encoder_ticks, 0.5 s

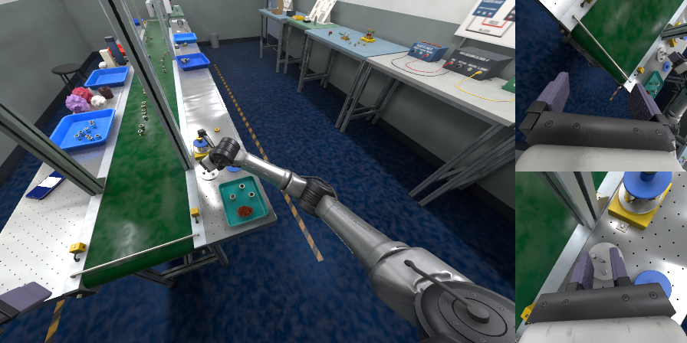R joints 53 25 -42 79 -141 65 14, 725 -182 76, 67 24 -71, 33 -94 0, 29. L joints 43 46 -14 133 64 -108 -110, 456 271 229, 54 -22 -81, 21 -90 38, 94. Torso joints 207. Base. Head -38 50. Camera 220 -47 592, 50 -40 -77, -62 -79 0
2652,2334,1570,2951,446,2782,2209,29,2534,2566,1889,3563,2781,815,797,94,207,0,0,2048,1615,2618

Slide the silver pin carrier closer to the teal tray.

2647,2317,1562,2907,439,2745,2195,28,2534,2566,1889,3563,2781,815,797,94,207,0,0,2048,1615,2618
